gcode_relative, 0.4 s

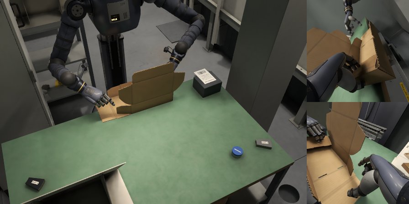R 523 -246 93, -3 44 -90, 86 47 20, 55, tips 15 -1 125, 15 94 126, 6 43 74, -10 40 66, -22 39 59. L 508 91 61, 31 -19 -93, -21 94 -26, 42, tips 15 -19 124, 21 -75 125, 4 -75 125, -12 -70 122, -27 -72 109. Base. Camera 1567 -478 1150, -63 30 -71, 43 90 0

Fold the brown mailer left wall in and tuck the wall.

T1 G91 G1 X-18.4 Y29.6 Z16.6 A-11.7 B-4.0 C2.9 S50.9
T1 M100 (thumb) 0.0 -2.2 -0.9
T1 M100 (index) 0.0 4.1 -0.9
T1 M100 (middle) 0.0 0.2 0.4
T1 M100 (ring) 0.1 -0.2 0.3
T2 G91 G1 X0.7 Y-1.0 Z0.2 A0.0 B0.0 C0.0 S39.8
T2 M100 (thumb) 0.1 1.0 0.1
T2 M100 (middle) -0.1 -0.9 1.1
